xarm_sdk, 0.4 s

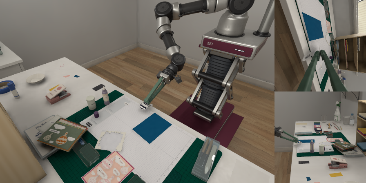R 676 -102 47, 90 -2 -44, 44 -1 90, 0. Camera 1156 285 557, -58 -55 -59, -68 73 -2
arm.set_servo_cartesian([676.0, -102.3, 47.3, 116.4, 0.1, 89.0])
arm.set_gripper_position(0)

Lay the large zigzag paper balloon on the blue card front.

arm.set_servo_cartesian([723.9, -43.0, 50.7, 125.0, 0.2, 86.6])
arm.set_gripper_position(3)
